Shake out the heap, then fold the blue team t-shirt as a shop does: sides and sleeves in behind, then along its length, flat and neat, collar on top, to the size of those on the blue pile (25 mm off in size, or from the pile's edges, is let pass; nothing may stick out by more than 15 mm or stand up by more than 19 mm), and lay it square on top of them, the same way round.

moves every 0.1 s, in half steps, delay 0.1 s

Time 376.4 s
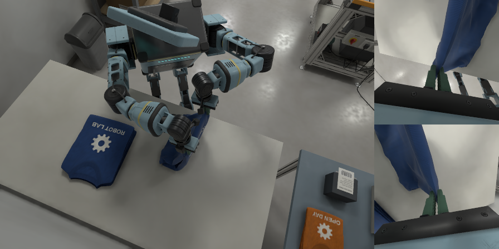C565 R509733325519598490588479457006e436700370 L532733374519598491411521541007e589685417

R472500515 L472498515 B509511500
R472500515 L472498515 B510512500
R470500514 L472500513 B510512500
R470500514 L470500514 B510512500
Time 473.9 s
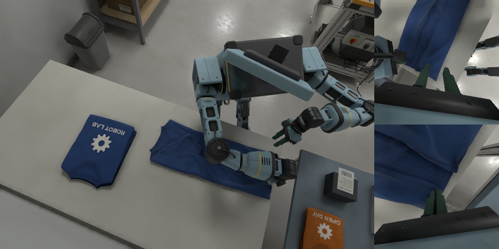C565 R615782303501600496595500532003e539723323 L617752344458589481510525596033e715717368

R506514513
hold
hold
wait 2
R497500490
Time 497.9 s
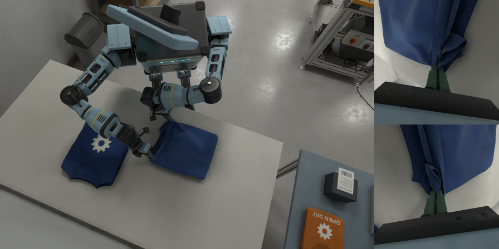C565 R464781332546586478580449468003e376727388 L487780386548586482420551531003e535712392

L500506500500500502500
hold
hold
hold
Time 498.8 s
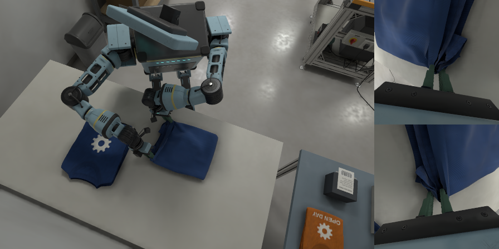C565 R463783333541589480583455467017e377727386 L486783386542589483417545533017e537713392

R483502506506500515500 L485502506506500515500
R479502507506500513503 L479502509506500513503
R477500509504500513500 L476502511505500511500
R477502509504500513500 L475502509505498511500
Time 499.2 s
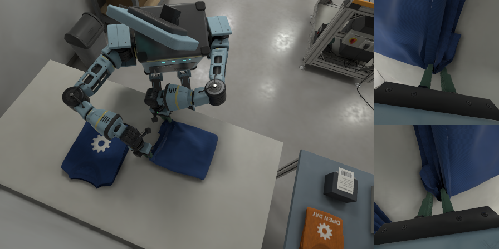C565 R460783334530594485588466466020e379725385 L483783387532594488412534535020e541715391

R477502509504500513500 L475500509504500513500
R479498507505500511507 L477498509504500513507
R489478505503500510500 L487480504503500510500
R501458504503500510505 L498458500503500508506
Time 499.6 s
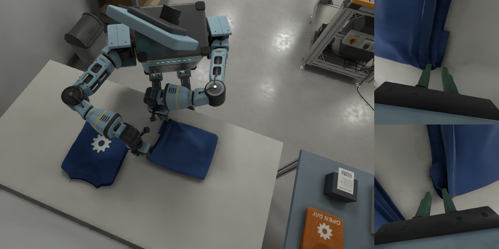C565 R455783336522597488590475465027e379723385 L478783389523597491410525535027e541717391

R509446505503500508500e516466488 L504446497503500508500
R514444504503500508505 L506444497505500509504
R523432497503500506500 L515432492503500506500
R533416492503500504504 L526416489501500504504
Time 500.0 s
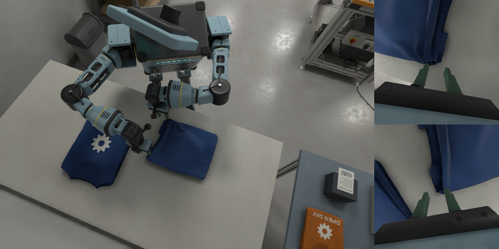C565 R456773337515598490592482464037e382717383 L478773389517598493408518536037e545713391

R537406490501500504500 L532408486501500504500
R535414492501500506500 L530416488503500504500
R523446495 L519448492
L506482497
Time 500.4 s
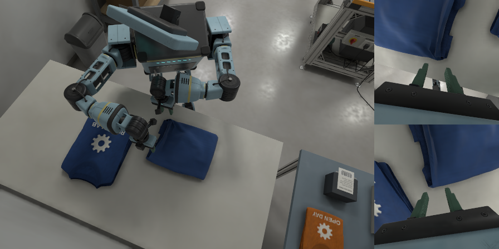C565 R464754335512599492592486464041e391709378 L484754386513599495408514536041e554704392

hold
hold
R498532500500500500509 L498532500500500500509
R496564500500500500517 L494564497500500502517
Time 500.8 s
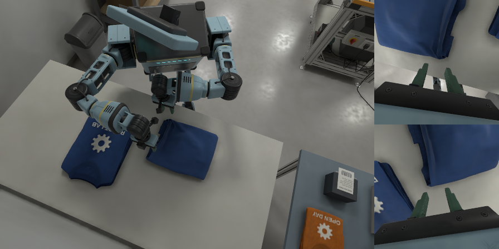C565 R465752335511599492592486464041e392707378 L485752386513599495408514536041e554703392

R494580499e496530500 L492580497
R494578497500500502509 L492578497500500502509
R496578500 L494578499
R496576500 L494574499
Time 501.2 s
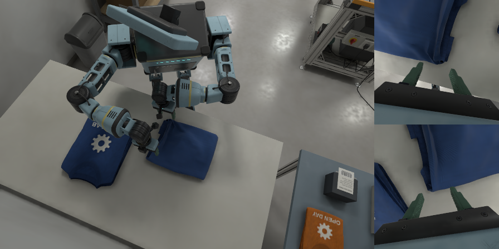C565 R464767335510599492592487464067e391713378 L483767385512599495408513536067e554711391

R496558500502500500500 L496558500
R498540500 L498540500
R502530500 L500532500
R500532500 L500532500
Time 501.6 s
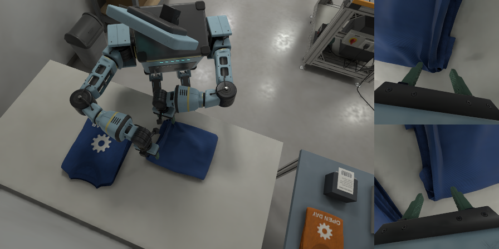C565 R463780335510599493592488464067e392720378 L483780385512599495408513536067e553718391

R500532500 L500532500
R500530500 L500530500
R500518500 L500518500
hold
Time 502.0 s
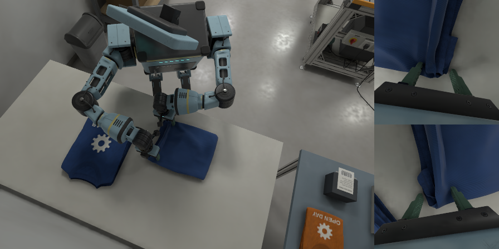C565 R463787335510599493592488464067e392723378 L483787385512599495408513536067e552722391

hold
hold
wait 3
R500504500 L500504500
R500506500500500500493 L500506500502500500493
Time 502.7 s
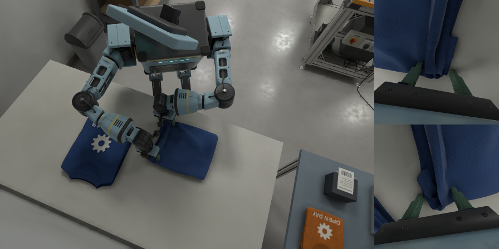C565 R463787335510599493592488464067e392723378 L483787385512599495408513536067e552722391

R502506498498500498500 L502504498500500500500
R504504497498500498492 L506504497498500498490
R506504497499500496500 L508504497499500496500
R508504497499500496490 L506504497499500496490
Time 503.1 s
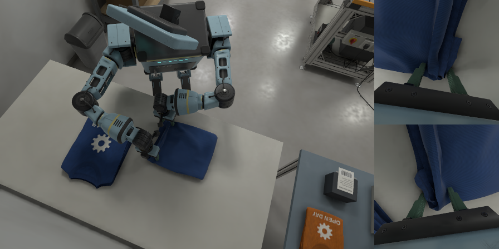C565 R464788334512599491592486464053e392724378 L483788385513599495408514536053e552722391

R510506497499500496490 L509504495499500496490
R509504495499500496494 L509504495499500496495
R511506495 L511504495499500496500
R509506495499500496493 L511504495499498496490
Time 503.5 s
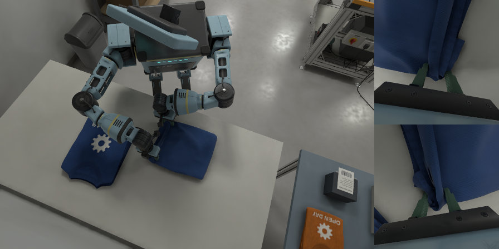C565 R465788334515598490592482464038e391724378 L485788384516598493408518536039e552722391

R511506495 L511504495499498496500
R506506497499500496500 L509506495499500496500
R506506497
hold
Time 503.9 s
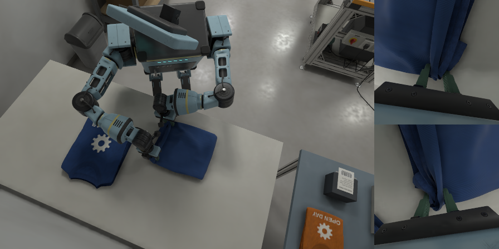C565 R467788333518598489591479464031e391725378 L486788384519598492409521535031e552721391

hold
L504506499502500500503
hold
L502506498500500500500
L502506498500500498497
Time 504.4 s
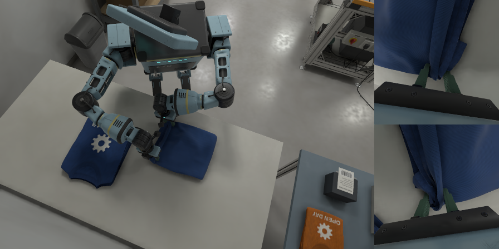C565 R467788333518598489591480464031e391725378 L487788384519598493409520536034e552721391

hold
hold
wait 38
R504506499498498498493 L504506499498500498493
R506506497497498496490 L506506497499500496490
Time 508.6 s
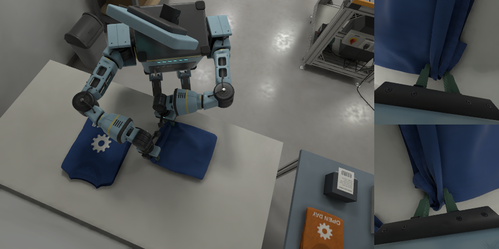C565 R467788333518598489591480464031e392725378 L487788384520598492409521536031e551721391

R508506497497500494490 L506506497499500494493
R504506497499502494490 L506506497499500494490
R504506497499500494500 L506506497499500494500
R504508497499500494493 L508508497499500494493
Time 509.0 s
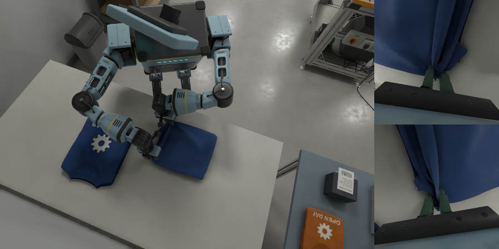C565 R468787333522597487590475465013e391726379 L487787383523597491410525535013e550720391

R506508497497500494493 L509506495497500494493
R506510497499500496500 L507510495499500494500
R506508497499500496500 L506510497499500494500
R506508497499500494500 L508510497499500494500
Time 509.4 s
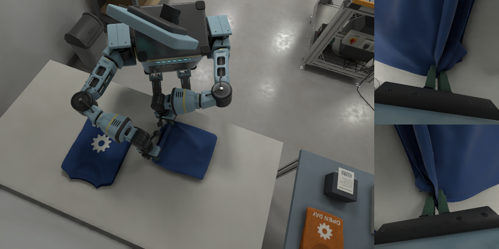C565 R469787332526595486589470465008e389727380 L488787383528595489411530535007e548719391

hold
hold
hold
hold
hold
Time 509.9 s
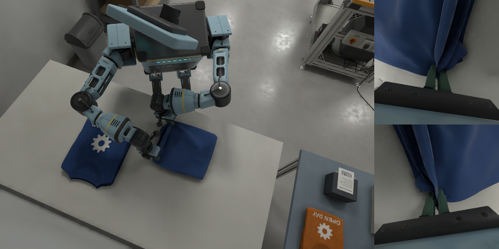C565 R470787332529594485588467466008e388727380 L489787383530595488412532535007e547719391

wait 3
R504486499e502488496 L506488497500498498500
R506466497502500498500e500478496 L509466495
R507452495502500496500 L509454495498498498500e508468499
R506448497502502496500 L506448497e504462500
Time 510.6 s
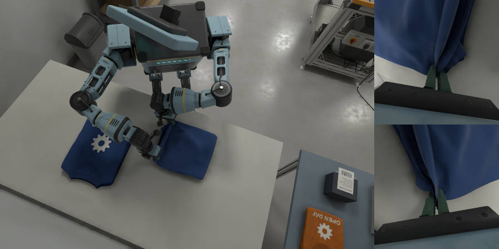C565 R471783332530594486588467465007e389725380 L490782382531594488412533534006e548717391

R506448497 L508450499500500498500e508466501
R511450495 L508452497e508458503
R511456495 L511456495e509448505
R511456495 L511456495e507450505
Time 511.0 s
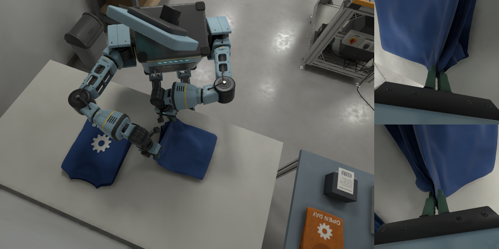C565 R472772331531594487587466464007e389721379 L492772382532594488412534533006e550709391

R506474499 L506474499e506476503
hold
L500500498
hold
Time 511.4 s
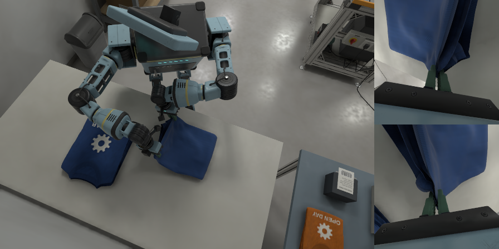C565 R473767331531594487587466464007e391718378 L493767381532594488412534534006e551702392

hold
hold
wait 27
R511474495500500498500 L511474495500500498500
R522448489 L524448489498500498500e517452510
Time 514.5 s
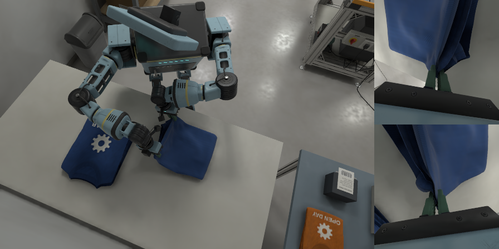C565 R473767331531594487587466464007e391718378 L493767381532594488412534533006e551702392

R530436488499500496500 L528436487498500498500e520438515
R529440490 L528438489499500496500e518448514
R526440487498500498500 L526440487e518450516
R526438485498500498500 L528438485500500496500e517440522
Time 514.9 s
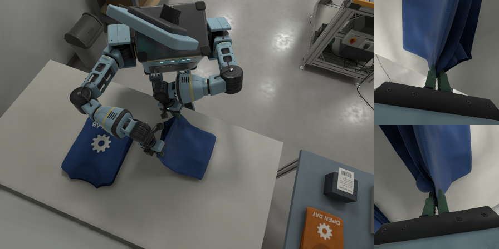C565 R479755328533593486586464465007e395713376 L498755379534593487413536533006e555692394

R530434484499502496500 L534436482499502496500e523446523
R535430480499504496500 L541432477498504498500e532458522
R537430476498504498500 L544430473498504498500
R537432476498504498500 L544430471499504496500
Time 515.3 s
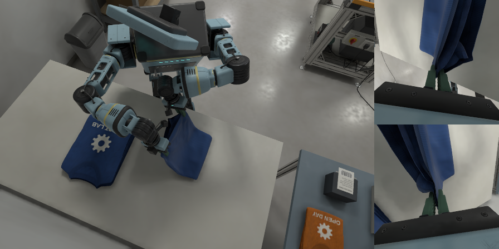C565 R485741325535592485585462464007e403706374 L505741375536592486414538534006e560681399

R535430476497506496500 L544432473499504496500
R533432476497506496500 L542432473499506496500
R523438481498510498500 L538438472499510496500
R512444485498512498500 L531446474498512498500
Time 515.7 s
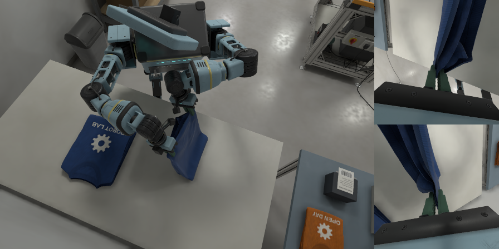C565 R493726320537591483583459461007e414699373 L515726369537591484416541537006e567675403

R506448487497514496500 L529452473498512498500
R506450487497514496500 L527450473499514496500
R506450487498514498500 L527450475499514496500
R506454487498514498500 L527454477498514498500
